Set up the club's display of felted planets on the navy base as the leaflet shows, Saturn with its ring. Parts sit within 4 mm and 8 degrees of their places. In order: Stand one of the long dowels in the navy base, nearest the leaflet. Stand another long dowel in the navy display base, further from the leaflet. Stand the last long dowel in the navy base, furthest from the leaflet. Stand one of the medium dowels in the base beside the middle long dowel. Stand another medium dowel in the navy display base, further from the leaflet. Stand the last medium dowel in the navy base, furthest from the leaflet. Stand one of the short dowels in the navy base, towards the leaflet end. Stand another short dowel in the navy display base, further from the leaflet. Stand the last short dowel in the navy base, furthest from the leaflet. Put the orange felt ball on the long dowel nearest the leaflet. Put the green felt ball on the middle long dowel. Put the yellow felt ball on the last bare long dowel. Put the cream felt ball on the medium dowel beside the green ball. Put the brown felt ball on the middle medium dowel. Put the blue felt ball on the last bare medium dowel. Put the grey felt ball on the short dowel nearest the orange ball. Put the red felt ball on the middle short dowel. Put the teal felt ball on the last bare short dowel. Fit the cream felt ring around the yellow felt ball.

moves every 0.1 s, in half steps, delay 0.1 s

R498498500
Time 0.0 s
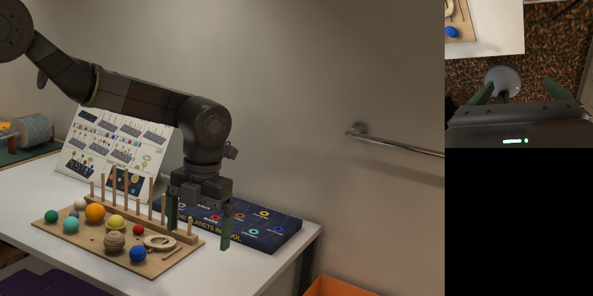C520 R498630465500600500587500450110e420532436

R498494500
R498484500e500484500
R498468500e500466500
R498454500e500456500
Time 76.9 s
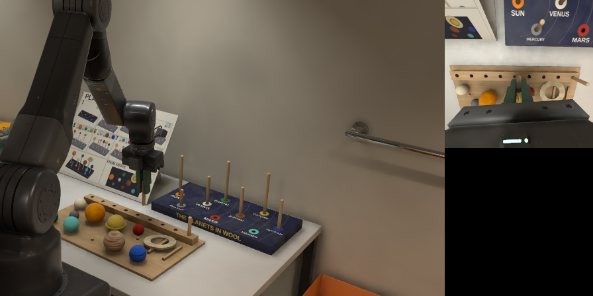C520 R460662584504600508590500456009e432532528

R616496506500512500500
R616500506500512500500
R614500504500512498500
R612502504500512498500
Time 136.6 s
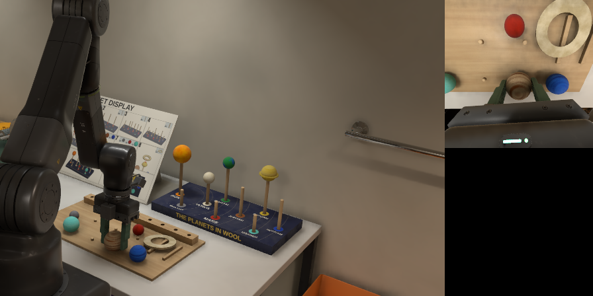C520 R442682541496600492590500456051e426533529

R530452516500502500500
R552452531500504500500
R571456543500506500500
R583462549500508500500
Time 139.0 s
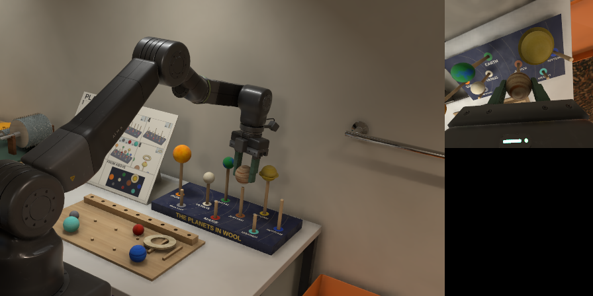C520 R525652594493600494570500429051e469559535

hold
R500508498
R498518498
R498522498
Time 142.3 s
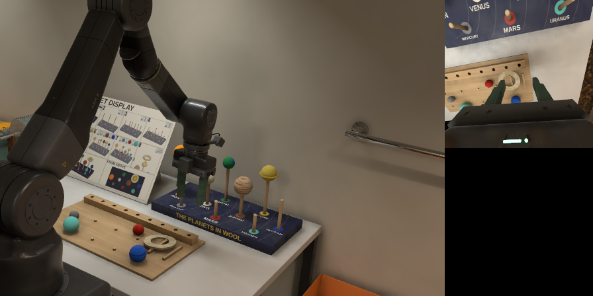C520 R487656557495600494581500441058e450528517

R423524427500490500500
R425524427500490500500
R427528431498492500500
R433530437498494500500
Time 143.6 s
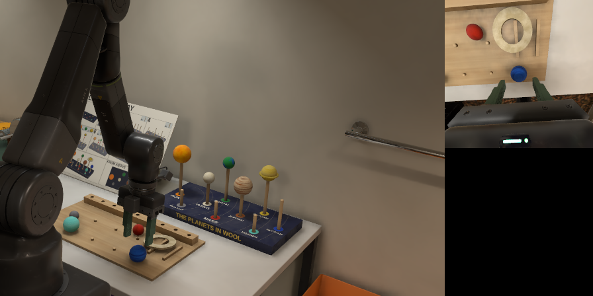C520 R459672530495600493586500450058e439525517

R500534500
R500548500
R500550498
R500542498
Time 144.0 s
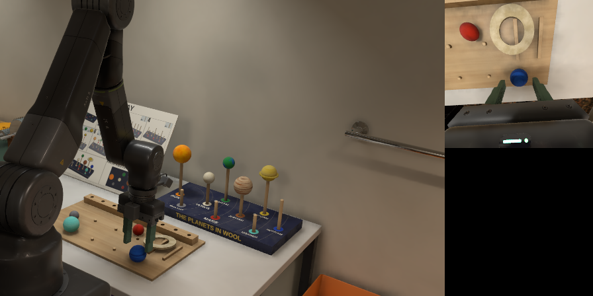C520 R459678531495600493587500450058e441530523

R500528498
R500514498
hold
hold
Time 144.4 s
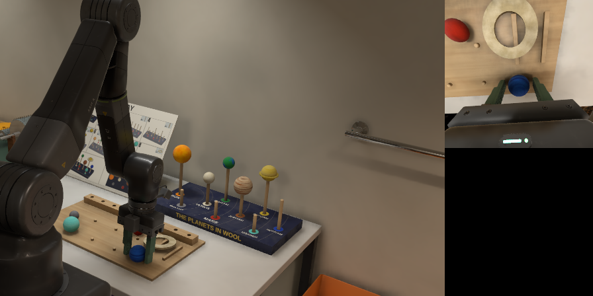C520 R459685531495600493586500450058e443536529

R498498498500500500482
hold
hold
R500500500
hold
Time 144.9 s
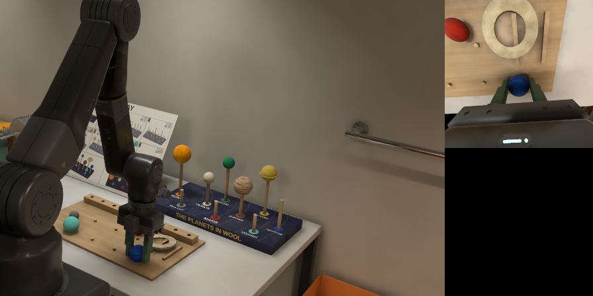C520 R459685531495600493586500450043e443536529

hold
hold
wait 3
R500486498
R502472500
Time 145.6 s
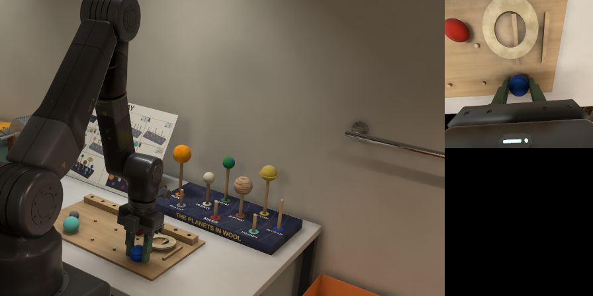C520 R459685531495600492586500450041e443536529

R516460506
R536452515500498498500
R562452529500494500500
R581456537500492500500
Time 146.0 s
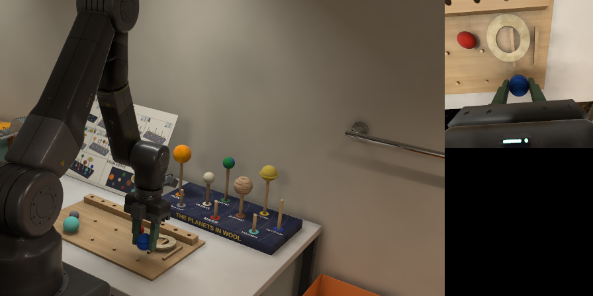C520 R467675534496600493587500452041e444529520

R591462543500492500500
R595466545500490500500
R595470545500488500500
R595470545500486498500
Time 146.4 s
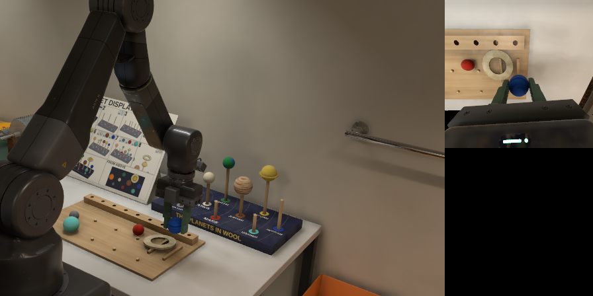C520 R484668543496600492590501457041e451529517

R595468545500486498500
R595468545500486498500
R595470547500486500500
R595470547500486500500
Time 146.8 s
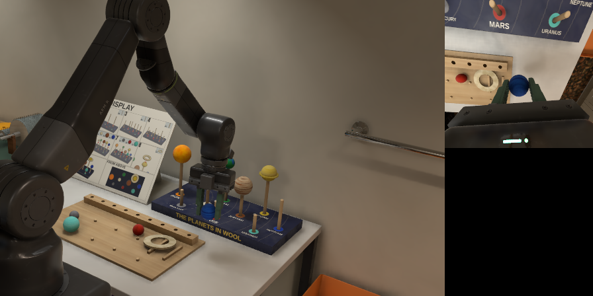C520 R507661554497600492595500468041e461535518

R595470545500486498500
R595470545502488498500
R595470547502488500500
R595470547500490500500
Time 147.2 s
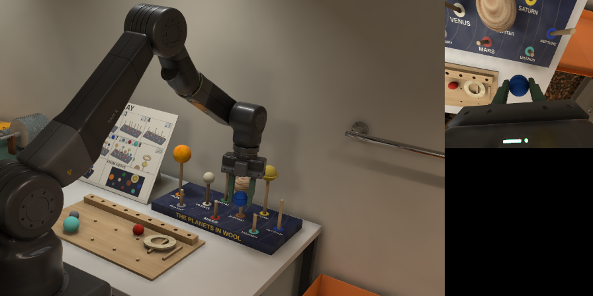C520 R525656563498600492597500476041e468541520

R593474545500492498500
R589478543500492498500
R577488537
R562498529
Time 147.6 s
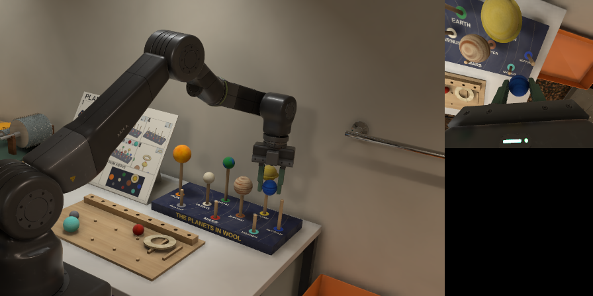C520 R544651573498600491598500482041e477554525

R540510519
R522516512
R508510504
hold
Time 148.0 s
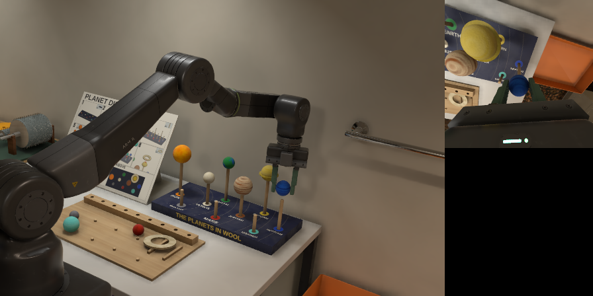C520 R553653577498600491598500482041e483566528

hold
hold
R498508500
R498518500
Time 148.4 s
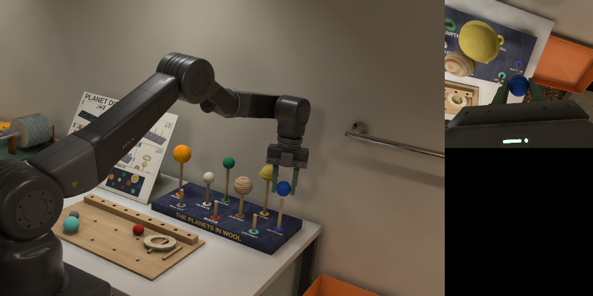C520 R553654577498600491598500482041e483567528

R498524500
R498522500
R498524498
R498524498
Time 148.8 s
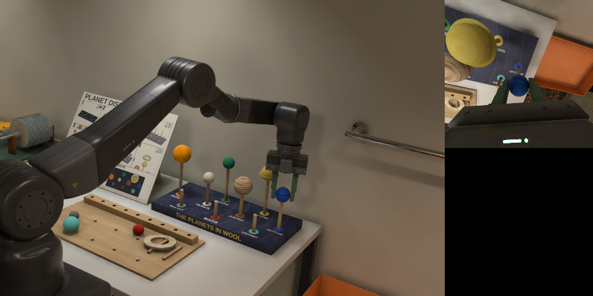C520 R553659577498600491598500482041e484569529

R498518498
R498510498
R498504498
hold
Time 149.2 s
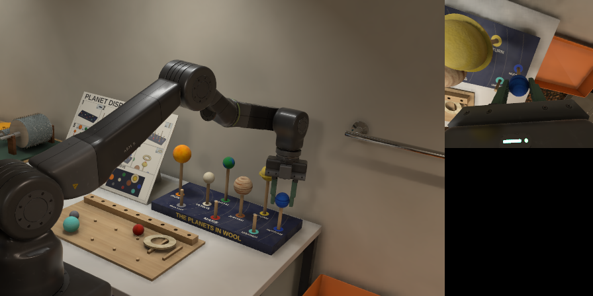C520 R553662577499600491598500482041e485570529

hold
R496500500500498500515
hold
hold
hold
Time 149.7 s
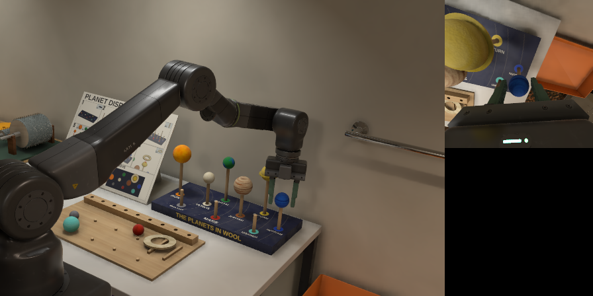C520 R552663577498600491599500483056e485571529

R498490498
R498476498
R498458498
R496438498
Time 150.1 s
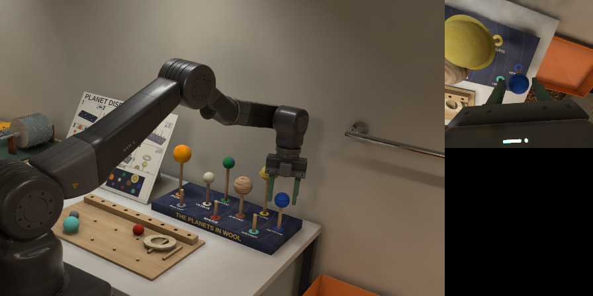C520 R552658577498600491599500483056e484568529

R472436500502500500486
R430452501
R398474501502502500500
R386486502
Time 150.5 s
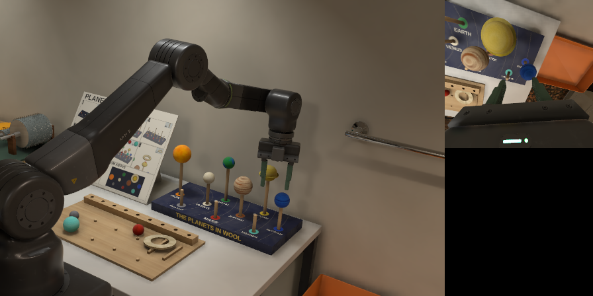C520 R543649577499600492599500483056e479559527

R384492500502502500500
R386496502504504500500
R386498502504504500500
R386500502504504500500
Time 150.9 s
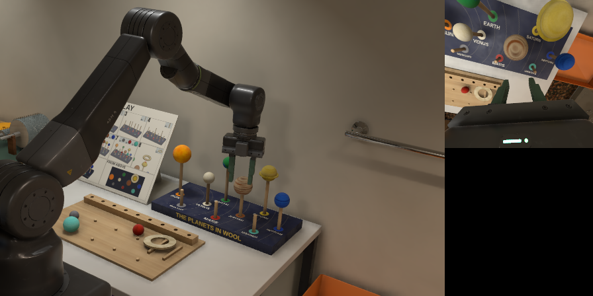C520 R516648577499600495598500480042e462540524

R386500500504504500500
R386502500504504500500
R388504502504502500500
R388506502506504500500
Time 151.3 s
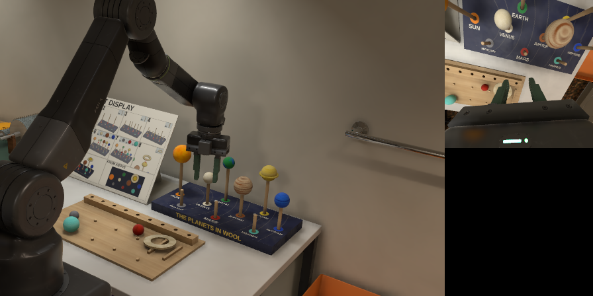C520 R495648578500600498597500478042e452533522

R388506502506504500500
R386508500504504500500
R388512502504504500500
R388514502506504500500
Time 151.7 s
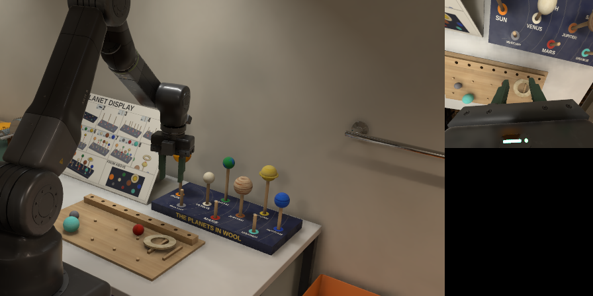C520 R471650578501600501597500475042e439527520

R390516500506504500500
R390520500504504500500
R392524502504504500500
R392528502504502498500
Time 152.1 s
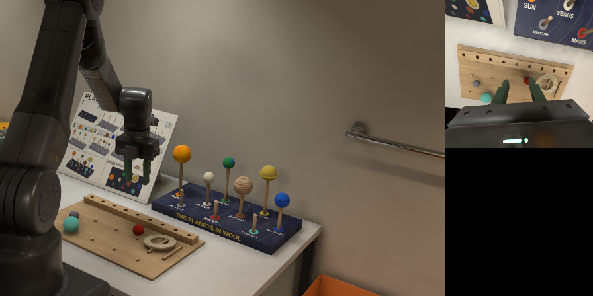C520 R448655578501600504596500472042e426525520

R394532500504502500500
R394538500504502500500
R398542499504502500500
R402546499504502500500
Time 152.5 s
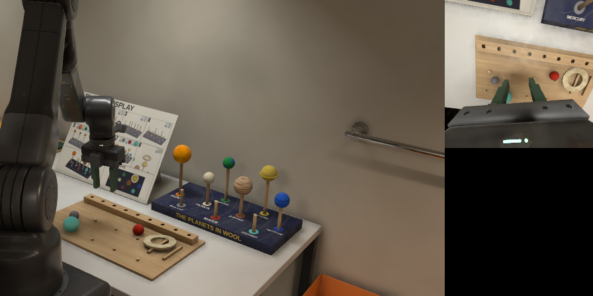C520 R425662579503600507596499470042e413527523

R414546499
R432544497
R454538497
R474532498
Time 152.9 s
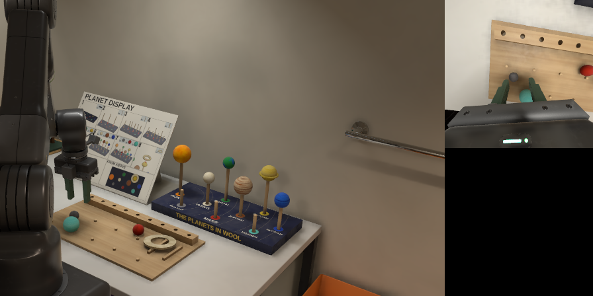C520 R408672579503600508595499470042e401533528

R488522498
R496510498
hold
R500498498
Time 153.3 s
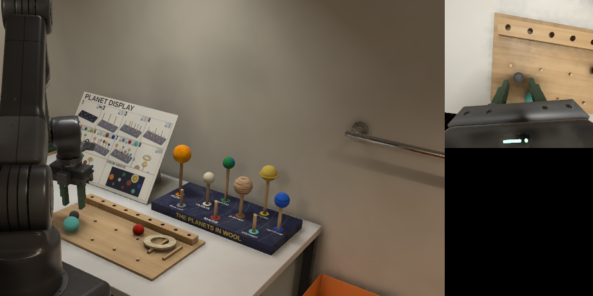C520 R405676579503600508595500470042e398536531

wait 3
R502498498
hold
hold
R502498498
hold
R502500498
R500510498
R498522500
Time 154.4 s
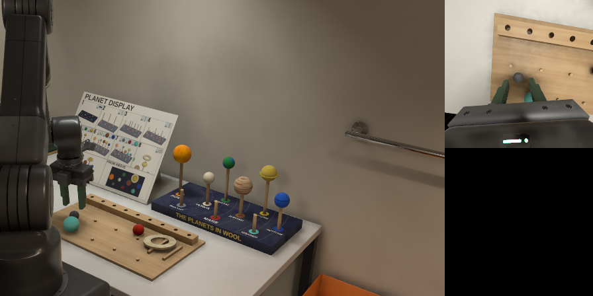C520 R406677579503600508595500470042e398536531

R498532500
R500536498
R500530498
R500520498
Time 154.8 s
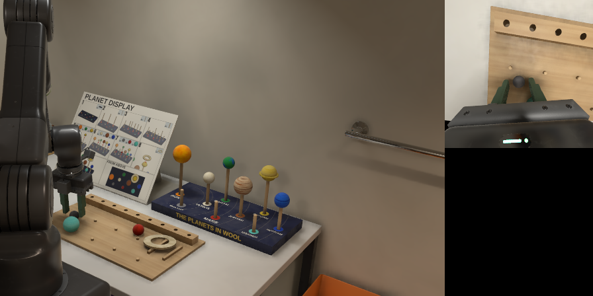C520 R405684579503600508595500470042e397541535

R500510498
hold
hold
R502498498500500500484
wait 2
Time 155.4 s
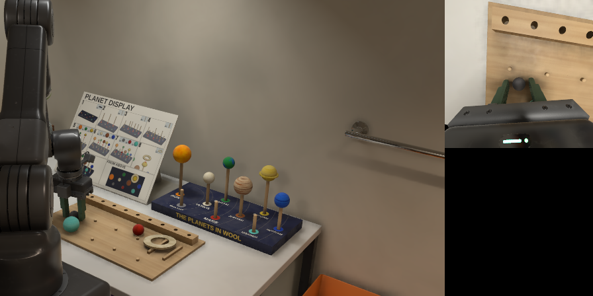C520 R405686579503600508595500470042e397543536

hold
hold
R500498496500500500497
hold
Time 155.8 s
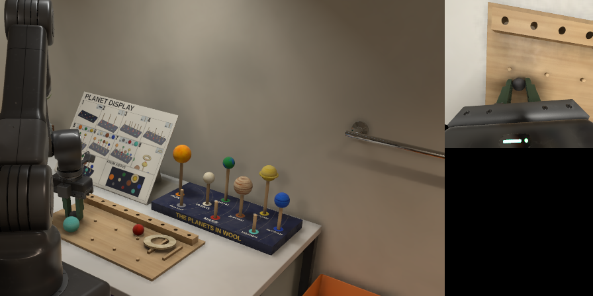C520 R405686579503600508595500470027e397543536

hold
hold
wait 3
R502486498
R504472500
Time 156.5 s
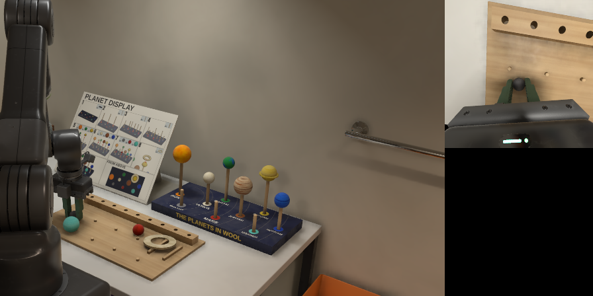C520 R405686579503600508595500470025e397543536

R518458504
R536452509500498500500
R562454517500494500500
R582460525500490500500
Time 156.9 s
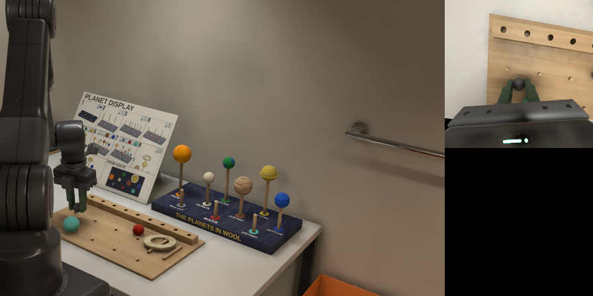C520 R409678580503600508595500470025e400538533

R596466529500488500500
R600470531500486500500
R600472531500484500500
R600474531502482500500
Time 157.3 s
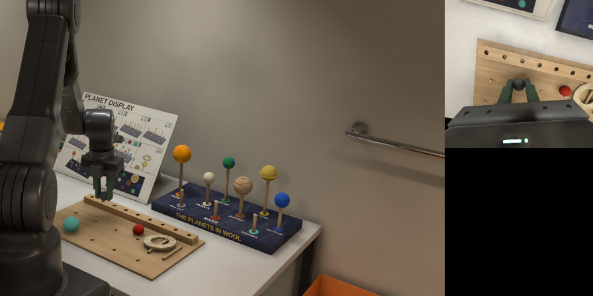C520 R428671587502600508598500479026e413535532

R600474529502482500500
R600472529500482498500
R600472531500484498500
R600474531500484500500
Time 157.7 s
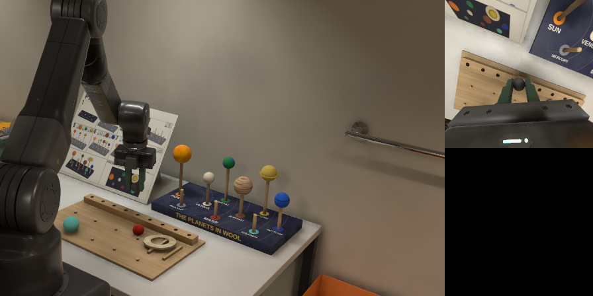C520 R449666594500600509600500492026e426536533

R598478529500486500500
R594482527500490498500
R580492525500494498500
R564502519502496500500
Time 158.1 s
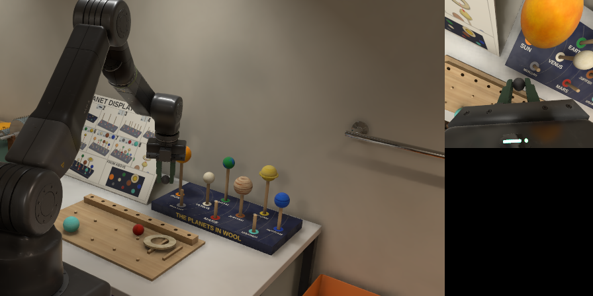C520 R470661600500600508600500502025e438541534

R542514511
R522518506
R506512502
hold
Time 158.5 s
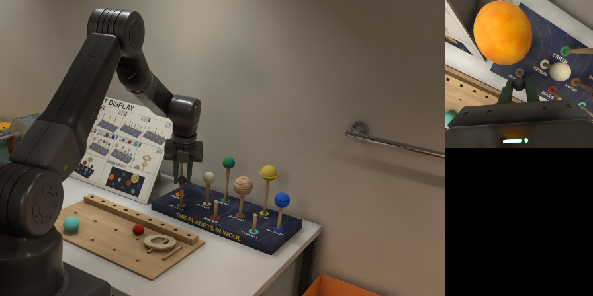C520 R480664604499600509600501504025e444546537

hold
hold
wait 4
R498508498
R498518498
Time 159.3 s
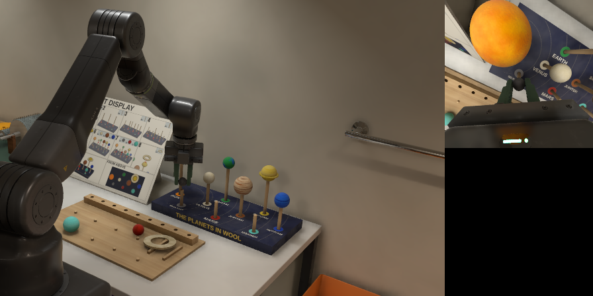C520 R480664604499600509600500504025e444546537

R498524498
R500522498
R500518498
R500516500
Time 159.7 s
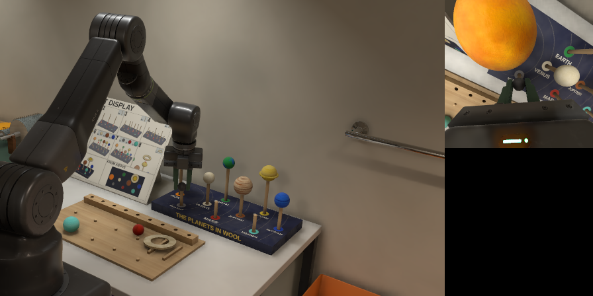C520 R480669604499600509600500504025e445549539

R500512500
R500508498
hold
hold
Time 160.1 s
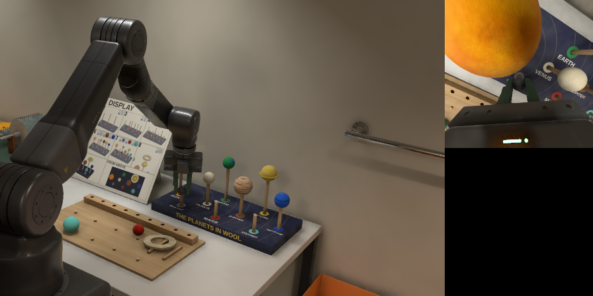C520 R480672604499600509600500504025e445550540

hold
R500500498500500500515
hold
hold
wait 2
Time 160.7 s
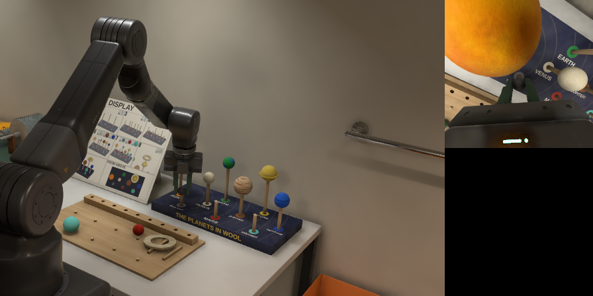C520 R480672604499600509600500504031e445550540

hold
R500494498
R500486498
R498474498
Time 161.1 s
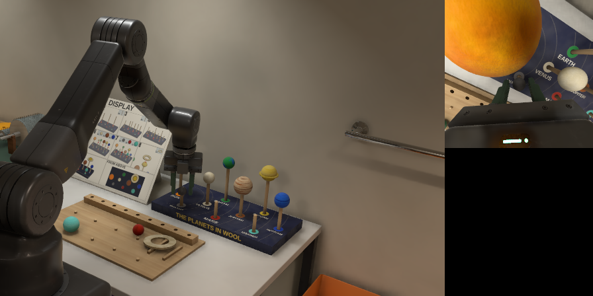C520 R480671604499600509600500504040e445550540

R498458496
R492448488500500500505
R475460460500502500500
R457482433500506500500
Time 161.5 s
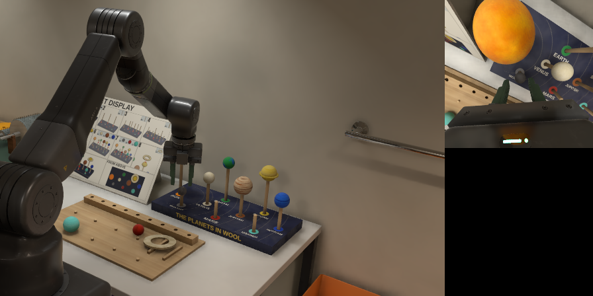C520 R479663602500600509600500503040e444545537

R447502419500510500500
R445512415498510500500
R445518415498510500500
R445520415500512500500
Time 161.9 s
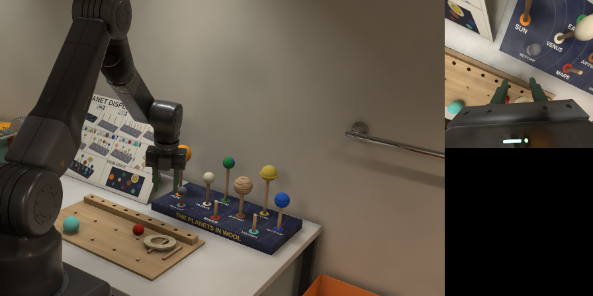C520 R468664586500600509600500497045e438535529

R447520419500512500500
R451522425500508500500
R461528441500506500500
R471532456
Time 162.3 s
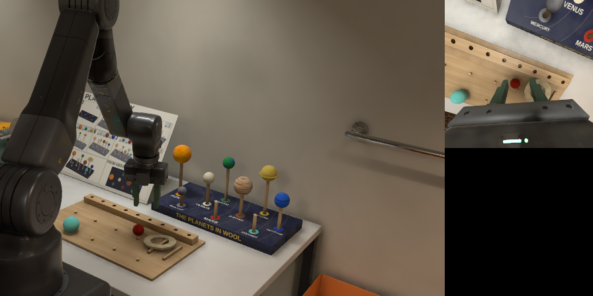C520 R457669569501600509599500490045e432530525

R484530474
R494524486
R498514494
hold
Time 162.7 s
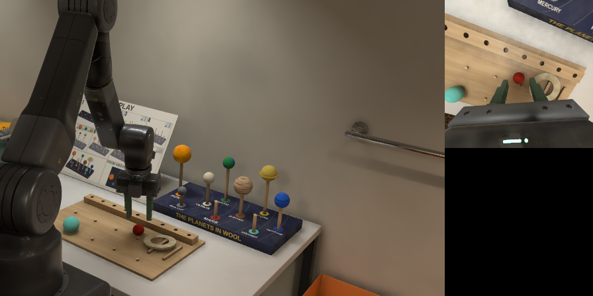C520 R454675565501600509599500489045e431532527

hold
hold
R500510498500490500500
R498520496500482500500
R500526496
